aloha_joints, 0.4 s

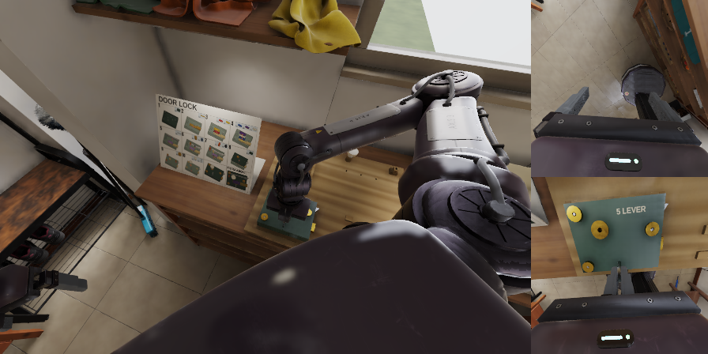R joints 83 62 -108 133 -74 -19 29, 296 -214 111, 0 0 -100, -76 -65 0, 5. L joints -10 120 10 136 -67 19 146, 333 311 264, 0 0 -100, 0 -100 0, 110. Torso joints 798. Base. Head -30 56. Camera 116 -36 697, 49 -29 -83, -50 -86 0
[-0.181, 2.093, 0.180, 2.381, -1.165, 0.326, 2.544, 1.00, 1.442, 1.080, -1.886, 2.328, -1.293, -0.340, 0.506, 0.04, 0.798, 0.000, 0.000, 0.000, -0.527, 0.969]

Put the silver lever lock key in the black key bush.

[-0.182, 2.093, 0.180, 2.380, -1.165, 0.326, 2.544, 1.00, 1.417, 1.071, -1.897, 2.309, -1.268, -0.366, 0.489, 0.00, 0.798, 0.000, 0.000, 0.000, -0.525, 0.969]
